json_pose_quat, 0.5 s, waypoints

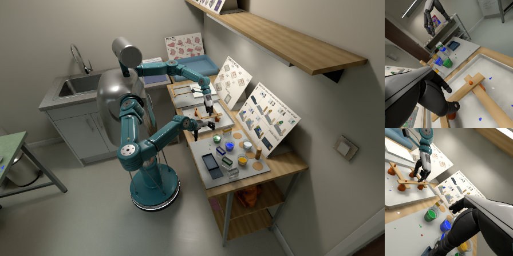R 403 -345 1072, 19 7 -98, 92 33 21, 96, tips 15 -12 123, 21 106 124, 4 106 125. L 526 -69 986, 2 0 -100, -7 100 0, 14, tips 16 -26 124, 15 -68 125, 6 -42 72. Base. Camera 169 -1118 1832, 16 73 -66, 96 -27 -6
{"right": {"position": [0.403, -0.345, 1.072], "rotation": [0.059, 0.572, 0.813, 0.085], "gripper": 0.096, "thumb": [0.015, -0.012, 0.123], "index": [0.021, 0.106, 0.124], "middle": [0.004, 0.106, 0.125]}, "left": {"position": [0.526, -0.069, 0.986], "rotation": [0.010, -0.033, 0.999, -0.001], "gripper": 0.014, "thumb": [0.016, -0.026, 0.124], "index": [0.015, -0.068, 0.125], "middle": [0.006, -0.042, 0.072]}, "base": [0.000, 0.000, 0.000]}

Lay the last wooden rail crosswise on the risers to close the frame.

{"left": {"position": [0.462, 0.123, 0.990], "rotation": [0.007, -0.317, 0.948, -0.001], "gripper": 0.015, "middle": [0.007, -0.044, 0.074]}}
